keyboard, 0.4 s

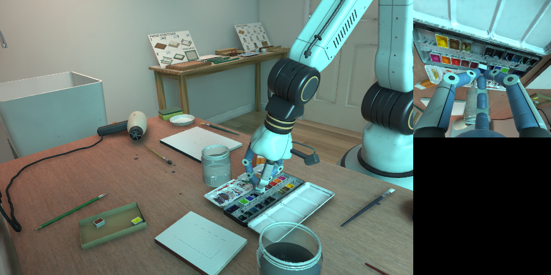R 95 371 578, -25 96 13, -88 -17 -44, 3, tips 0 -12 147, 8 7 146, -6 3 144. Base. Camera 409, -3 39 92, 100 7 0

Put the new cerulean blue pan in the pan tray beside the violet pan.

> a2 f4 s2 i6 q1 l3 x3
